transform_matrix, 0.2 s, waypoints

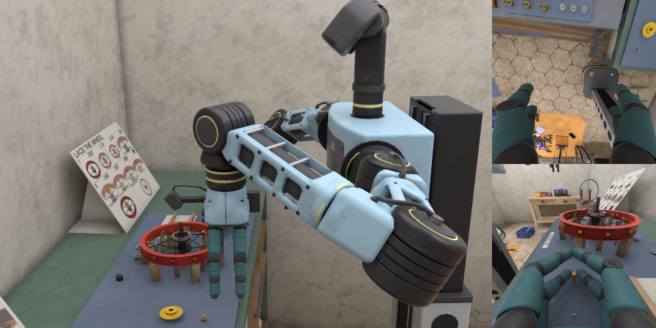R 404 -357 55, 8 97 -21, 100 -8 0, 0, tips 19 -8 131, 19 6 131, -19 11 132, -19 -11 132. L 331 340 294, 0 0 -100, 0 -100 0, 112, tips 19 66 131, 19 -66 131, -19 -66 131, -19 66 131. Base. Camera 295 1059 683, 1 -95 -30, -100 0 -2
right matrix: 0.016 0.997 0.081 0.404 0.210 -0.082 0.974 -0.357 0.978 0.002 -0.210 0.055; gripper: 0.000; thumb: 0.019 -0.008 0.131; index: 0.019 0.006 0.131; middle: -0.019 0.011 0.132; ring: -0.019 -0.011 0.132
left matrix: 1.000 0.000 -0.002 0.331 0.000 -1.000 0.002 0.340 -0.002 -0.002 -1.000 0.294; gripper: 0.112; thumb: 0.019 0.066 0.131; index: 0.019 -0.066 0.131; middle: -0.019 -0.066 0.131; ring: -0.019 0.066 0.131
base: 0.000 0.000 0.000

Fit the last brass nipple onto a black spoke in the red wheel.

right matrix: 0.015 0.997 0.081 0.404 0.210 -0.083 0.974 -0.357 0.978 0.002 -0.211 0.078; thumb: 0.019 -0.007 0.130; index: 0.019 0.004 0.130; middle: -0.019 0.006 0.130; ring: -0.019 -0.006 0.131
left matrix: 1.000 0.000 -0.002 0.331 0.000 -1.000 0.001 0.340 -0.002 -0.001 -1.000 0.294
